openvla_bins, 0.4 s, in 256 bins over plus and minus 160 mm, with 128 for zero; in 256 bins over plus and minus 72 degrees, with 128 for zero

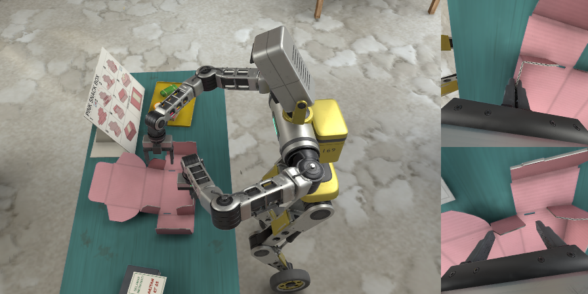R -246 56 1687, -1 74 67, 100 0 2, 87. L -101 187 1598, 0 62 78, -100 0 1, 2. Base. Camera 1422, -1 -62 -78

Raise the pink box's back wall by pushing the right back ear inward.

152 122 121 128 128 128 191 128 128 128 128 128 128 0 128 128 128
